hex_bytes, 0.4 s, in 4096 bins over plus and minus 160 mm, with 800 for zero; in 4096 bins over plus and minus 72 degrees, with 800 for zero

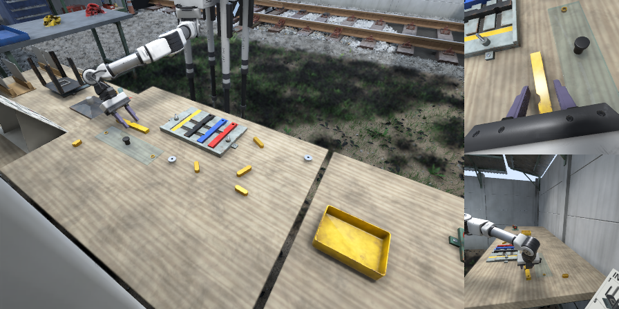R -446 588 813, 55 78 -31, -49 0 -87, 48. Base. Camera 615, 0 70 72, 100 0 0

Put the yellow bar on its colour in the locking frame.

7FC7F683080080080090D800800800
